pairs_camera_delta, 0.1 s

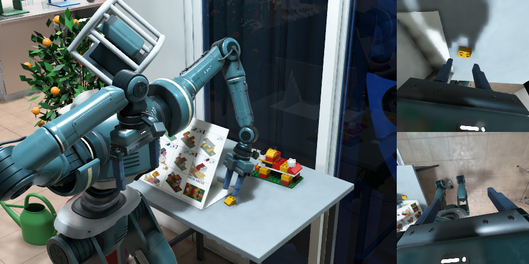R -136 93 1153, 3 91 41, -54 36 -76, 110. L 116 205 1814, -28 94 19, 54 32 -78, 47. Base. Camera 988, -3 -91 -41

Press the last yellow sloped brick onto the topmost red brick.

R: position x=+0 y=+0 z=+0 | L: position x=+1 y=+0 z=+0 rotation rx=+0.0 ry=+0.0 rz=-0.1 | base forward=+0 left=+0 turn_left=+0.0
